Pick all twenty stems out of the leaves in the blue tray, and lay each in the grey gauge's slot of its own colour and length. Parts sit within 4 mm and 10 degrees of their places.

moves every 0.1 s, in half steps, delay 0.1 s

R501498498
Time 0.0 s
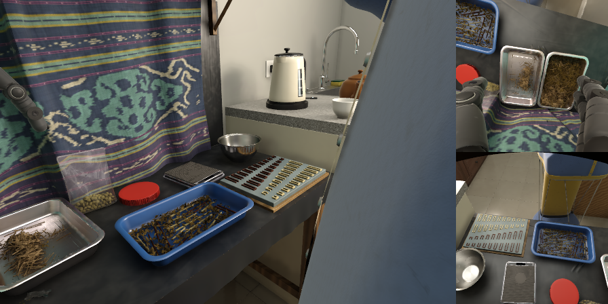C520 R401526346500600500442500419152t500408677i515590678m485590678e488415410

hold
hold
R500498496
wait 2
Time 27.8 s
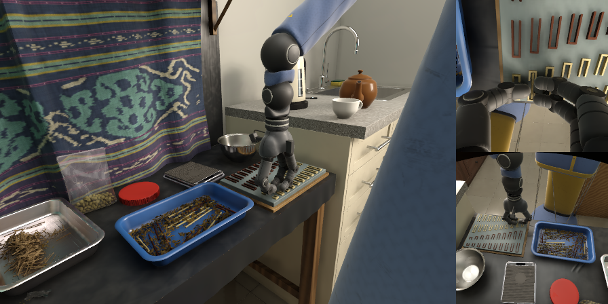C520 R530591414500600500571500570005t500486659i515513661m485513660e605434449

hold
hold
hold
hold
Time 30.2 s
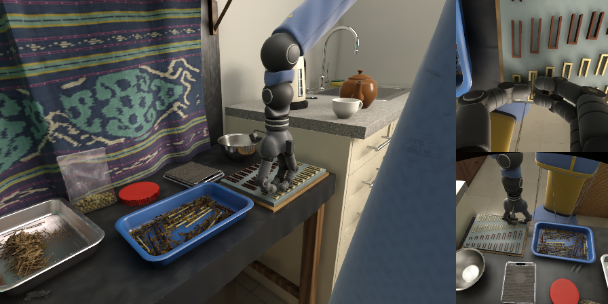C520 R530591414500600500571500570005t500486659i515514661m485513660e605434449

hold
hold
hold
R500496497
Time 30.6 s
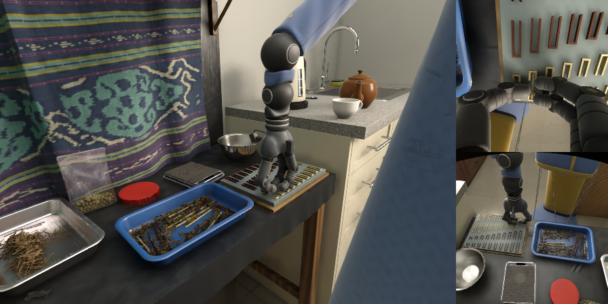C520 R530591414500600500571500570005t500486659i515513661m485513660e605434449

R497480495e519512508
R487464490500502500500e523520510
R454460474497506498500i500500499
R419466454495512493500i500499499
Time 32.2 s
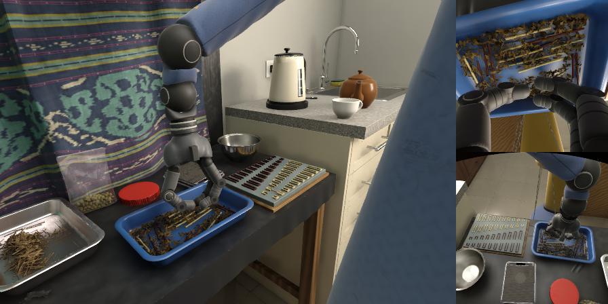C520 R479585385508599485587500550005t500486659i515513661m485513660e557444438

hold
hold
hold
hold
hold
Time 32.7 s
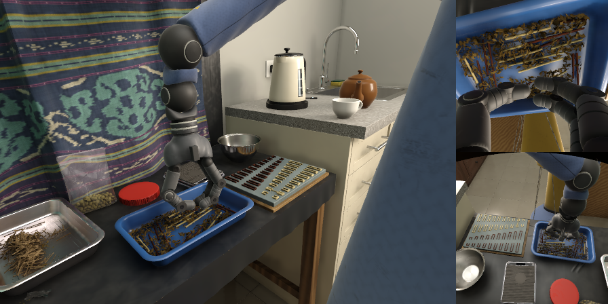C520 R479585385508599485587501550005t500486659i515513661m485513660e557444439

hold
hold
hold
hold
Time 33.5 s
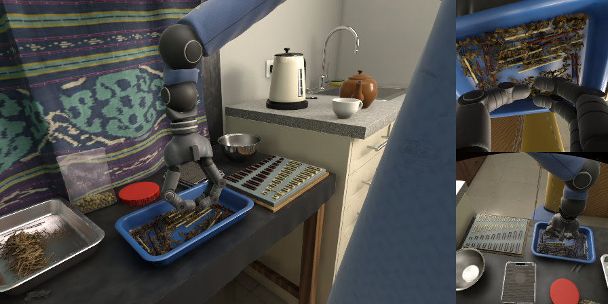C520 R479585385508599485587501550005t500486659i515513661m485513660e557444439

hold
hold
hold
hold
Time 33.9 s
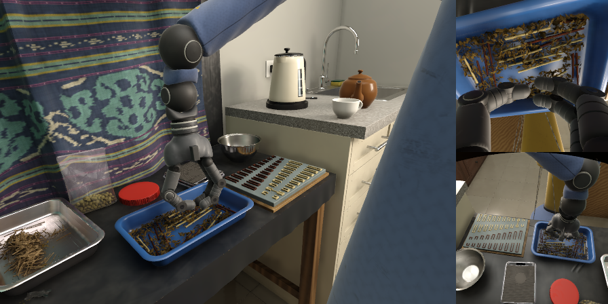C520 R479585385508599485587501550005t500486659i515513661m485513660e557444439

hold
hold
hold
hold
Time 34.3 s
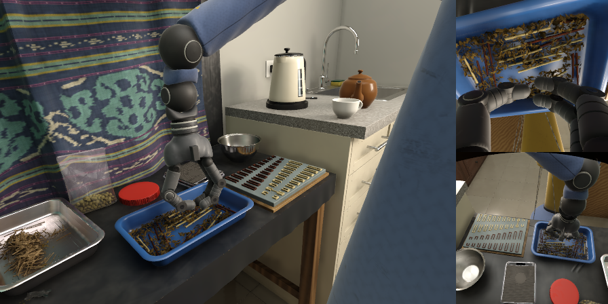C520 R479585385508599485587501550005t500486659i515513661m485513660e557444439

hold
hold
hold
hold
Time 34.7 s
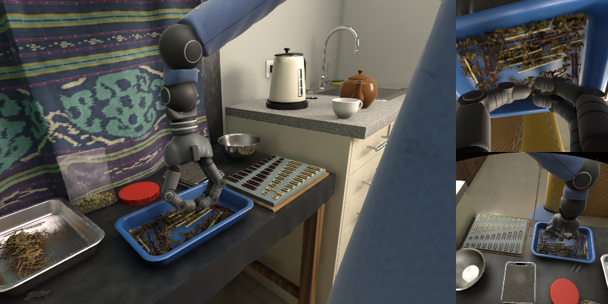C520 R479585385508599485587501550005t500486659i515513661m485513660e557444439

hold
hold
hold
hold
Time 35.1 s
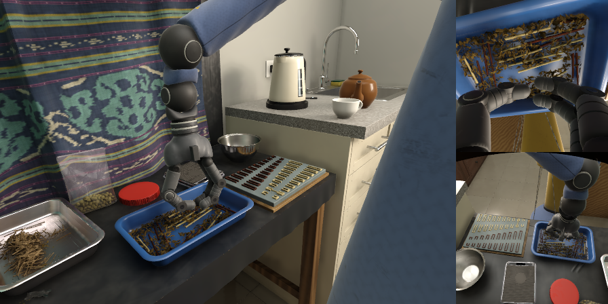C520 R479585385508599485587501550005t500486659i515513661m485513660e557444439

hold
hold
hold
hold
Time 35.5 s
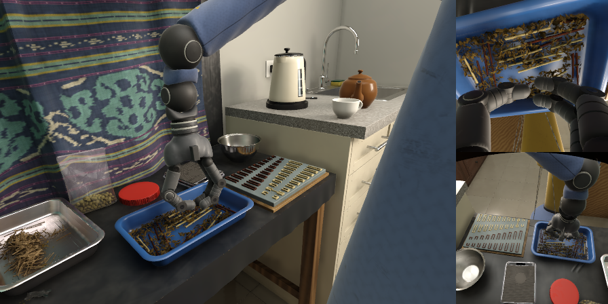C520 R479585385508599485587501550005t500486659i515513661m485513660e557444439

hold
hold
hold
hold
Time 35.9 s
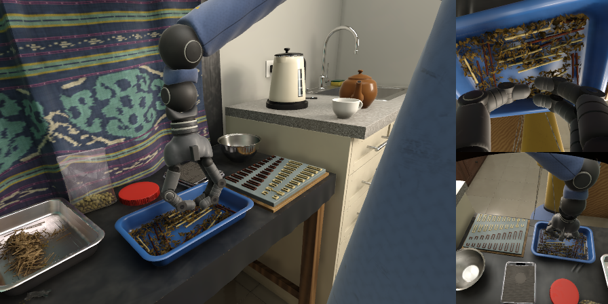C520 R479585385508599485587501550005t500486659i515513661m485513660e557444439

hold
hold
hold
hold
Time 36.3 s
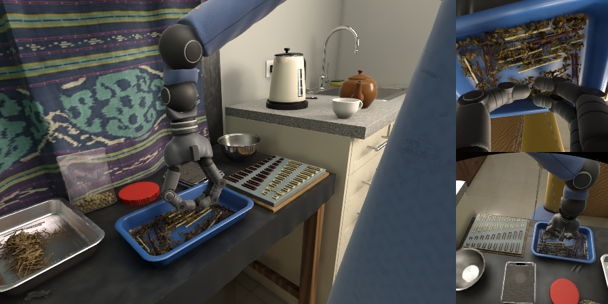C520 R479585385508599485587501550005t500486659i515513661m485513660e557444439

hold
hold
hold
hold
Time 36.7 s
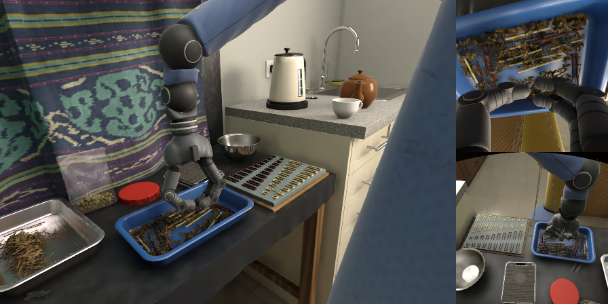C520 R479585385508599485587501550005t500486659i515513661m485513660e557444439

hold
hold
hold
hold
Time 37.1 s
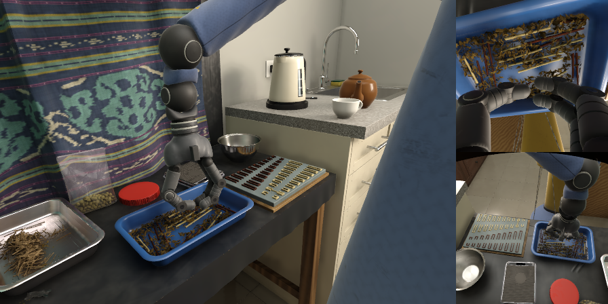C520 R479585385508599485587501550005t500486659i515513661m485513660e557444439

hold
hold
hold
hold
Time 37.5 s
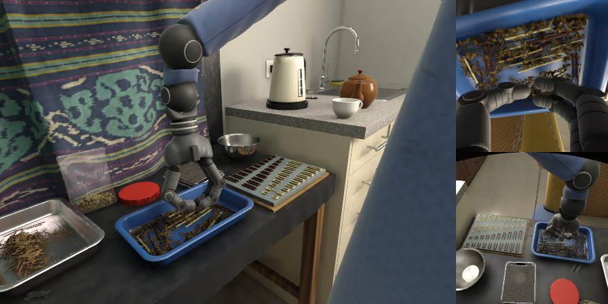C520 R479585385508599485587501550005t500486659i515513661m485513660e557444439

hold
hold
hold
hold
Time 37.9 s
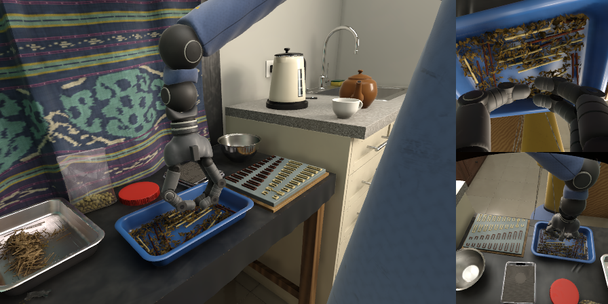C520 R479585385508599485587501550005t500486659i515513661m485513660e557444439

hold
hold
R498500499
R496510502
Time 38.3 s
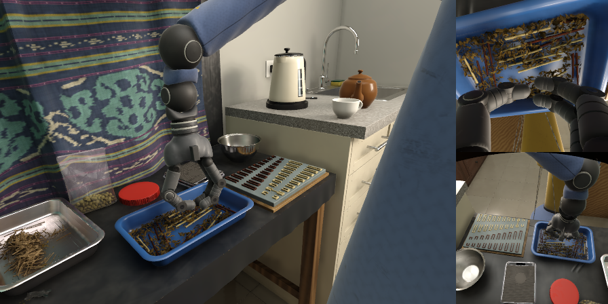C520 R479585385508599485587501550005t500486659i515513661m485513660e557444439

R495522506
R494534508
R495542506
R499536502498498499500
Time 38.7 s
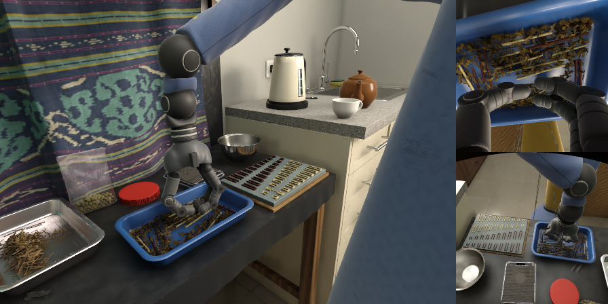C520 R478591387508599485587501550005t500486659i515513661m485513660e556448439

R498522499
R498510499
R500506497
R500504497
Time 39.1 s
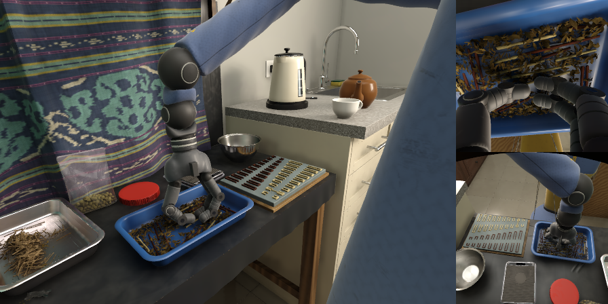C520 R478596387509598484586500551004t500486659i515512660m485513660e554452440

R498502496
R495502491
R490502484
R483502476
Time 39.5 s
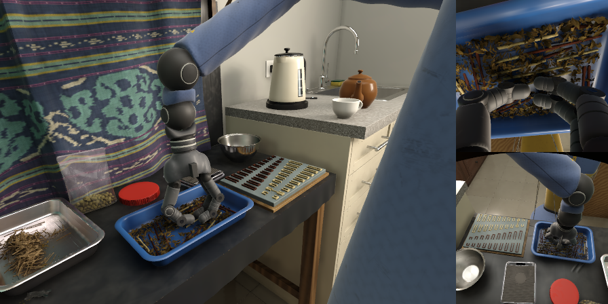C520 R477596386509598485586500551004t500486659i515512659m485513660e553452440

R478500470
R476500466i500501502
R479500466e471506485
R484500472e477502487
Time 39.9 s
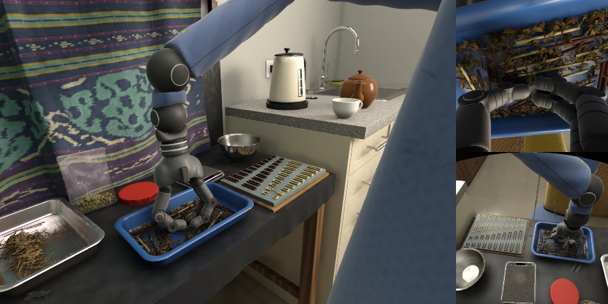C520 R473596381509598485586500551004t500486659i515512660m485513660e549454437

R488498480i500501501
R493482489502502501500
R495466493502510501500
R492462491506540502500
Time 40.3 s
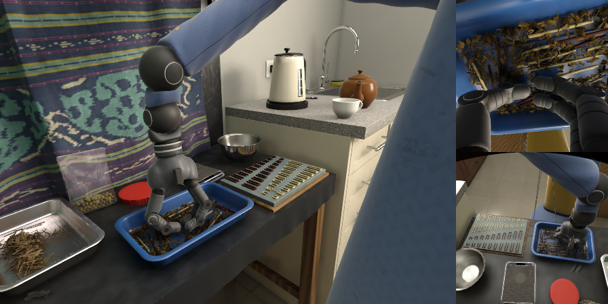C520 R471594378508599485587500550005t500486659i515513661m485513660e545452435

R490470484510570503500
R488480483513586503500i500500499
R485486483513590500500e493514499
R484488482514590498500
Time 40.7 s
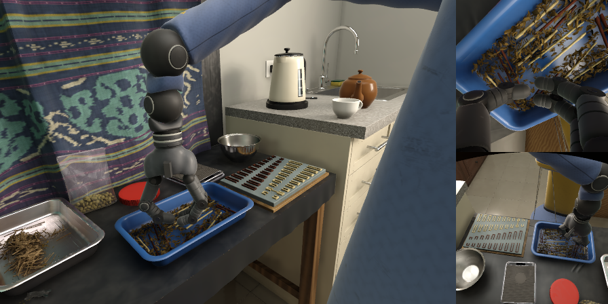C520 R469589375501599489600500510005t500486659i515513661m485513660e549453437

R480488480512590497500
R485490483511574496500
R490494490508552496500
R495496493504528498500
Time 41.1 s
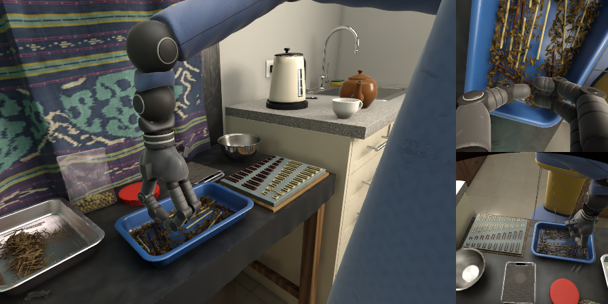C520 R465586372499600499584500446005t500486659i515513660m485513660e544455435

hold
hold
hold
hold
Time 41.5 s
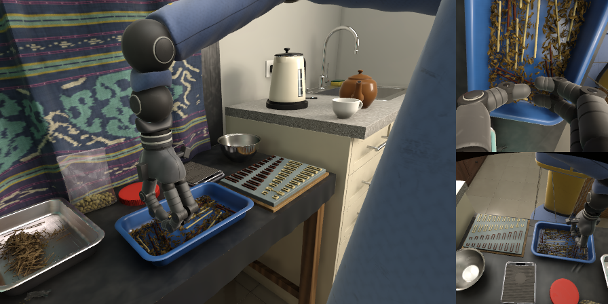C520 R465586372499600499580500439005t500486659i515513660m485513660e542456434

hold
hold
hold
hold
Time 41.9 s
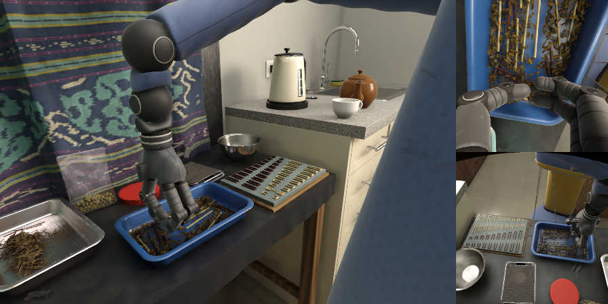C520 R465586372499600499580500440005t500486659i515513660m485513660e542456434

hold
hold
hold
hold
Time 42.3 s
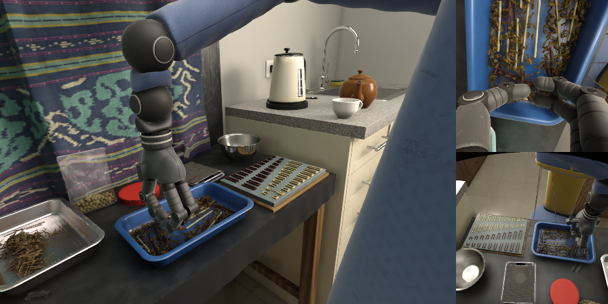C520 R465586372499600499580500440005t500486659i515513660m485513660e542456434

hold
hold
hold
hold
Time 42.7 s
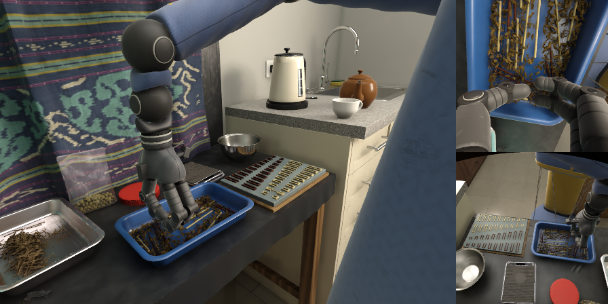C520 R465586372499600499580500440005t500486659i515513660m485513660e542456434

hold
hold
hold
hold
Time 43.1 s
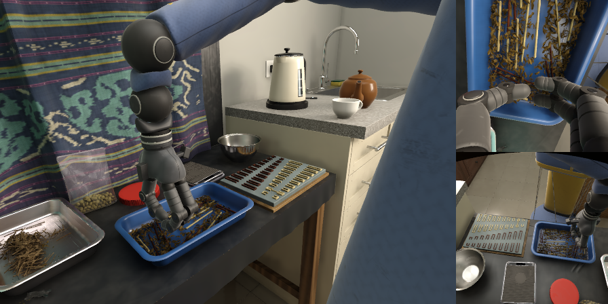C520 R465586372499600499580500440005t500486659i515513660m485513660e542456434

hold
hold
hold
hold
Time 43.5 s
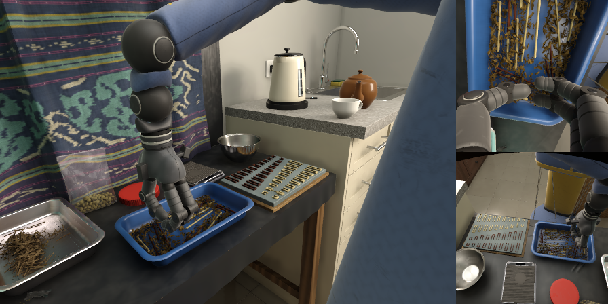C520 R465586372499600499580500440005t500486659i515513660m485513660e542456434

hold
R511498511
R525500527e529496518
R544504550502502501500e552494531
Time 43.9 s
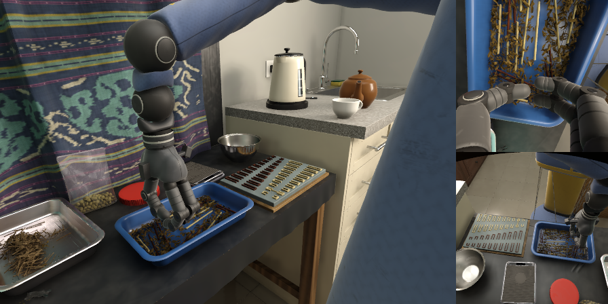C520 R466586374499600499580500439005t500486659i515513660m485513660e543456435

R556512564
R543534549
R520552520
R503548502
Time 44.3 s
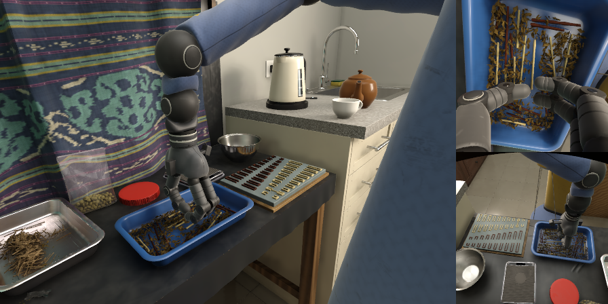C520 R475592385499600500579501439005t500486659i515513660m485513660e554456441

R498526496
R500510497
R501504498
hold
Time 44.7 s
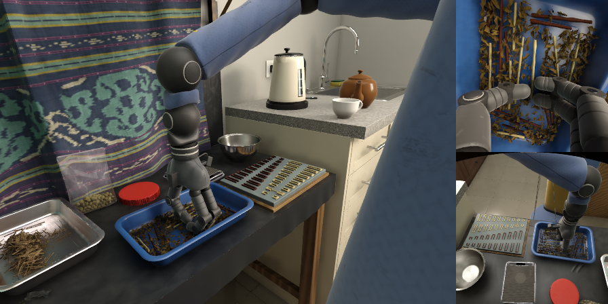C520 R475597385499600500579501439005t500486659i515513660m485513660e553462442

hold
Rt500504500i500496500m500495499
Rm500495500
Rt500504501i500496501m500495500
